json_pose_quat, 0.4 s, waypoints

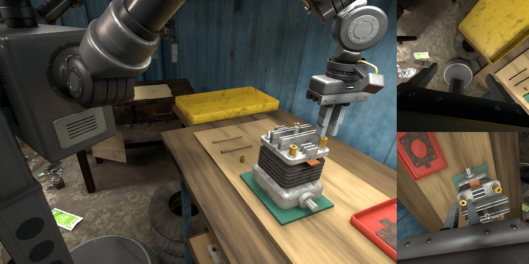R 358 -642 1053, 0 0 -100, -77 64 0, 19. L 551 48 1102, 0 0 -100, 0 -100 0, 110. Camera -173 -690 1297, 70 53 -48, 61 -79 0
{"right": {"position": [0.358, -0.642, 1.053], "rotation": [0.000, -0.425, 0.905, -0.001], "gripper": 0.019}, "left": {"position": [0.551, 0.048, 1.102], "rotation": [0.000, -1.000, 0.000, 0.000], "gripper": 0.110}}

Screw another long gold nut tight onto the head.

{"right": {"position": [0.358, -0.642, 1.044], "rotation": [0.001, -0.709, 0.705, 0.000]}, "left": {"rotation": [0.000, -1.000, -0.001, 0.000]}}
